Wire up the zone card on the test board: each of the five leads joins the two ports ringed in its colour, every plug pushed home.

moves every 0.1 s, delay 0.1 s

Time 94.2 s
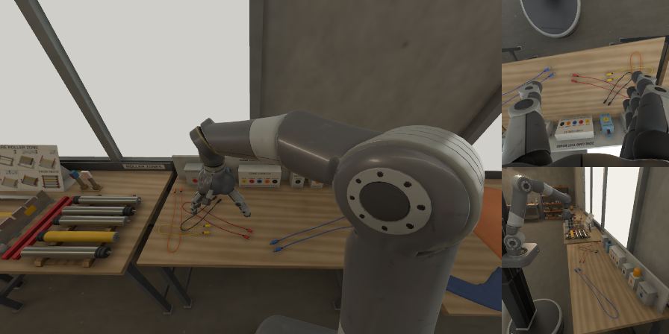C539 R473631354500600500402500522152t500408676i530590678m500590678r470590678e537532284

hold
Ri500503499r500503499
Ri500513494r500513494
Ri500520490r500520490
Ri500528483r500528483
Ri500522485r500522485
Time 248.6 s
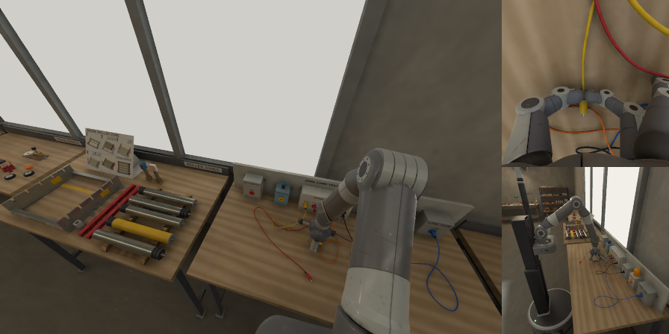C539 R580723372504600507546492589000t500486657i530615665m500508659r470618662e572566323

R499487497i500495503r500493505
R498483495m500495498r500494504
R498480495t500504498i500499501m500494497r500494504
R498481495i500498501m500493496r500495503
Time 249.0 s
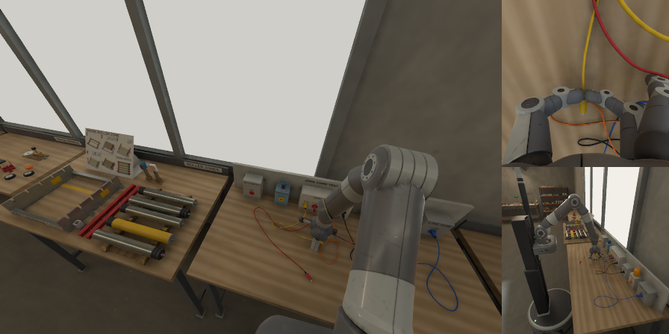C539 R580717371504600507546492589000t500486657i530609669m500508660r470611667e572562320

R499488497t500505498i500497502m500492496r500495503
Ri500496502m500492495r500495503
Rt500506497i500496503m500491495r500495503
Ri500495503m500490494r500495503
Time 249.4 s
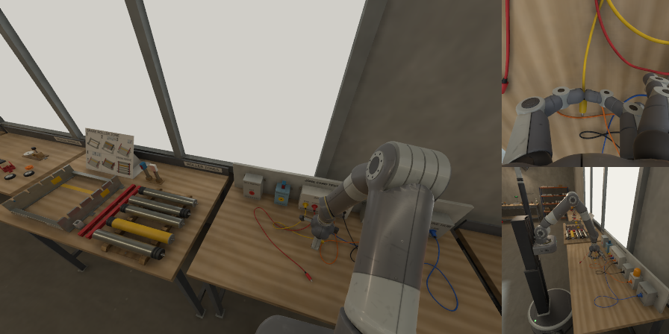C539 R579713370504600507546492589000t500486657i530605671m500507660r470605671e571558317

R500499499t500507497i500495503m500489494r500495502
R497491495
R493482492500497500500t500508496i500496502m500487493r500496502
R484479498501484499500t500509495i500496502m500486491r500497502
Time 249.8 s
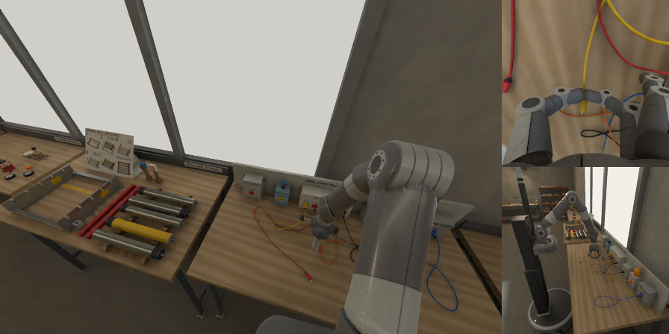C539 R578710368504600507545492589000t500486658i530601674m500508660r470600673e571556315

R475482507502471498500i500496502r500497502
R472489517502466498500i500497501m500485491r500497502
R470495523502464499500
R470499526502463500500
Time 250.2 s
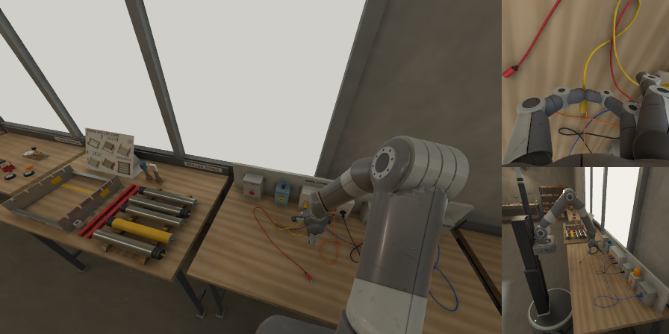C539 R568703373502599511503489599000t500486658i530596676m500507660r470596676e569551311

R471501528502463500500
R471503530503464500500i500499501r500499500
R471504532504464500500
R472505533503463501500
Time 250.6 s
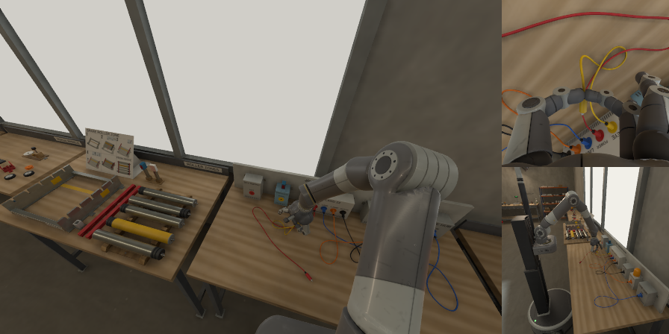C539 R554704386495599514449485585000t500486658i530595676m500507660r470595676e573557316

R473507534503463502500
R475509536503464502500e521538519
R478510537503466502500
R485511535502473502500
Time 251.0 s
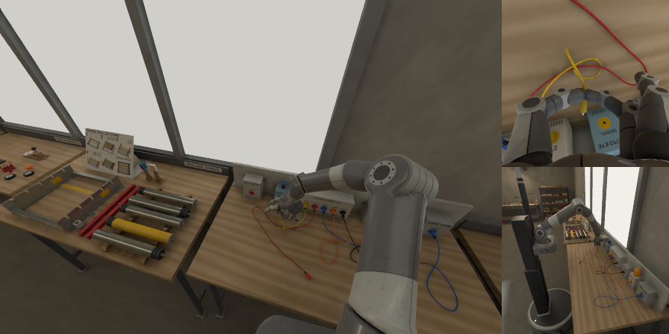C539 R542707401486598512412482543000t500486658i530595677m500507660r470595676e580571324

R491511531502481502500
R497510525502490501500
R502508518
R502505509
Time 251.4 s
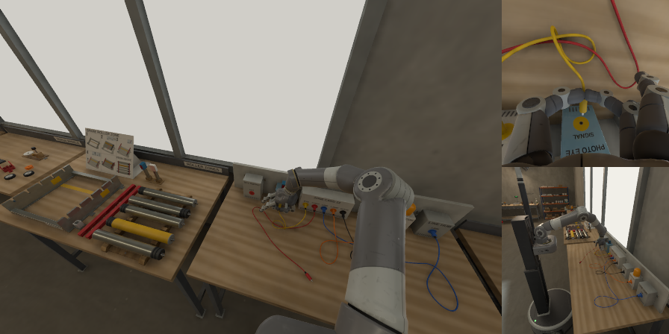C539 R539712414481598510404479520000t500486658i530595677m500507660r470595676e583587332

hold
hold
hold
hold
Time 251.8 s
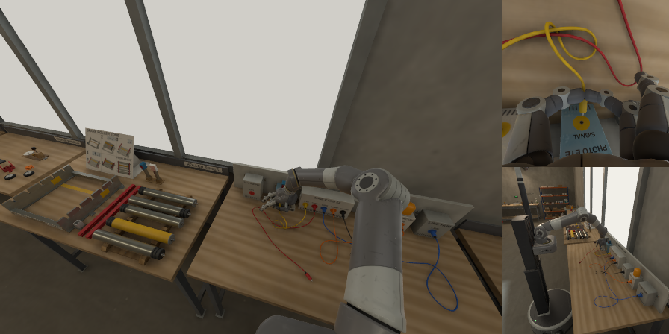C539 R539713415481598510404479520000t500486658i530595677m500507660r470595676e582589333

R502498504
R504496508500499500500
R503497509
R502499508
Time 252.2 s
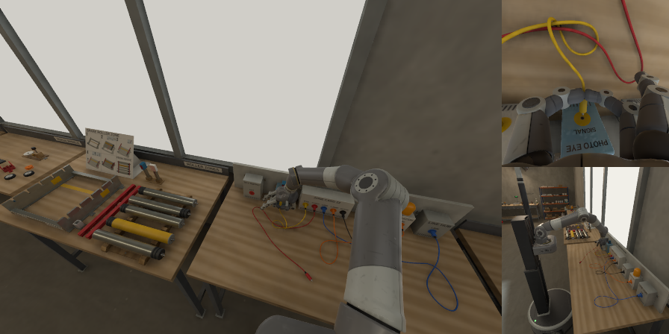C539 R540712418481598510404479520000t500486658i530595677m500507660r470595676e582590333

R501500506
R502500505
R502500503
R501499502
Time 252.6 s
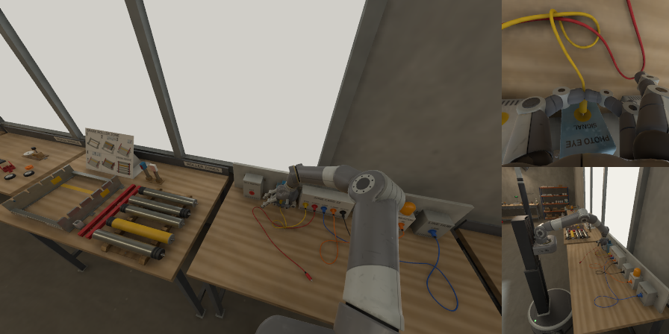C539 R541712420481598510404479520000t500486658i530595677m500507660r470595676e581592334

R500497501
R500495501
R500494502
R500494502
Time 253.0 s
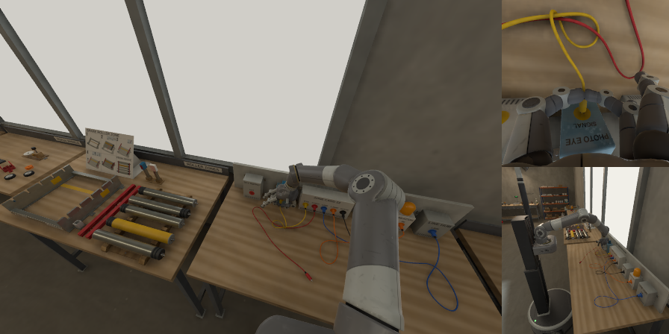C539 R541711420481598510404479520000t500486658i530595677m500507661r470595676e581591334

hold
hold
R501498501
hold
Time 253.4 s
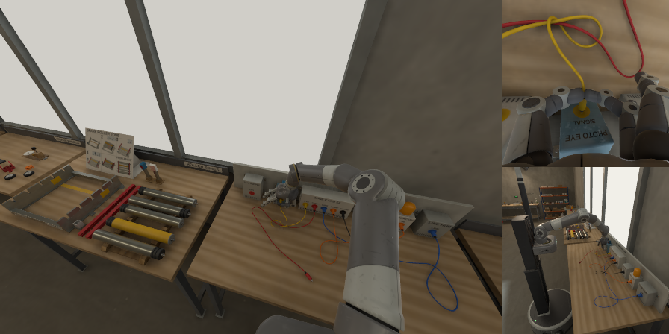C539 R541710421481598510404479520000t500486659i530595677m500507661r470595676e581591334

hold
R500499502
R500500504
R501500505
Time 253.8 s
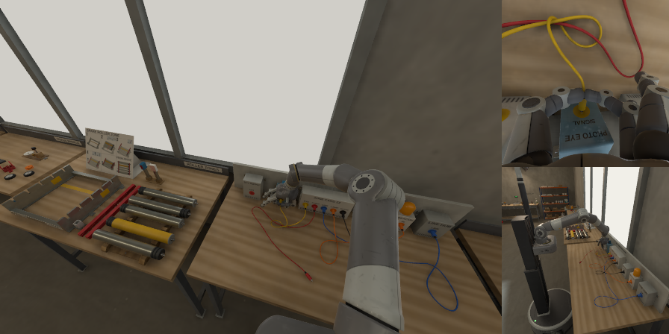C539 R541710421481598510404479520000t500486659i530595677m500507661r470595676e581591334

R502499506
R503498508
R503498510
hold
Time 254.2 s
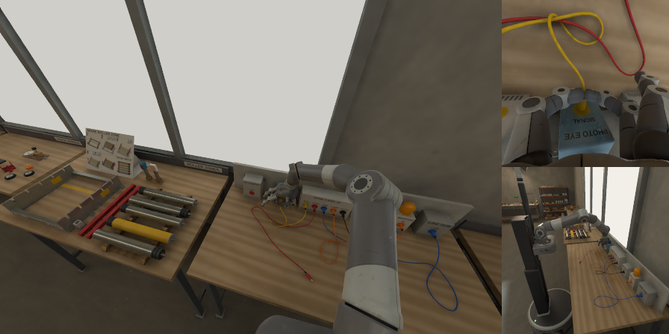C539 R541710423481598510404479520000t500486659i530595677m500507661r470595676e581592335

R502499506
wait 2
R501499503
R501499501t500511494
Rt500507495i500508496m500491493r500508496
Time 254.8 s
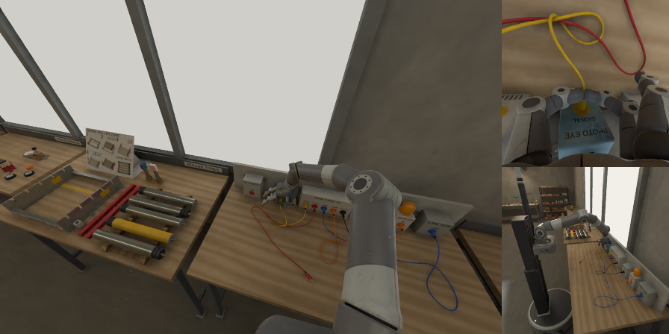C539 R541710423481598510404479520000t500486659i530595677m500507661r470595676e580593335

R500499501t500499498i500520488m500503497r500517491
Rt500494499i500521487m500510499r500522487
Rt500493499i500516489m500512500r500519487
R500500500t500493500i500513490r500514489
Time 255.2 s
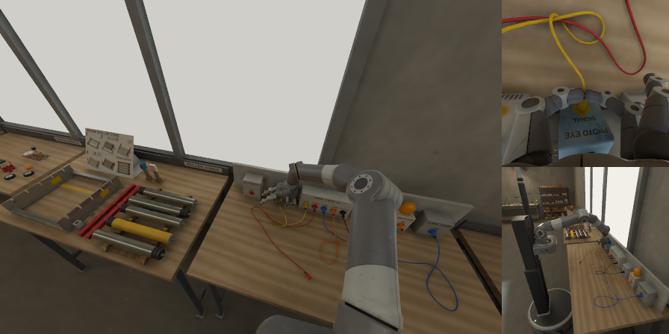C539 R541710423481598510404479520002t500484658i530610668m500510659r470610668e580592335

Rt500494500i500509493m500504501r500509492
Ri500507495m500501500
R500499499t500499500
R501493497t500501500
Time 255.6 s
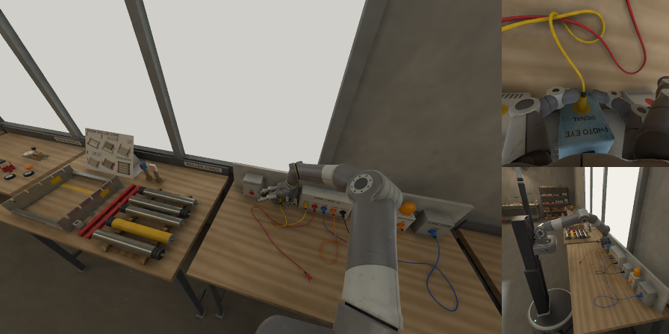C539 R541710423481598510404479520018t500477657i530624658m500519660r470624657e580592335

R502486495
R502482489500501500500
R502483482499504500500
R505485473499513499500
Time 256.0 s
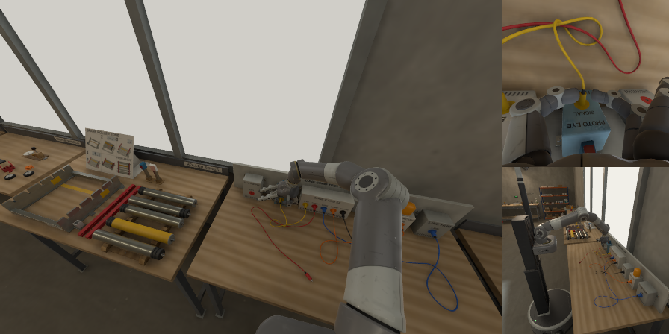C539 R542705420481598511404479520018t500478657i530625657m500519660r470625657e582587332

R507488464499523499500
R509491458498530499500e495458475
R510493456498534499500e488459476
R511495455497535499500
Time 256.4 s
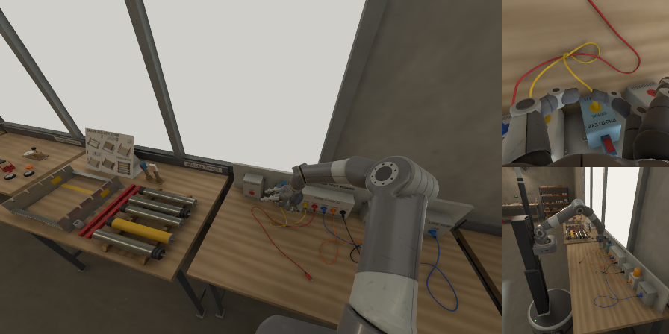C539 R545699405486598514415481550017t500478657i530625657m500519660r470625656e581570323

R511496454497535499500
R511498454497535500500
R511499455497535500500
R512499455497535500500
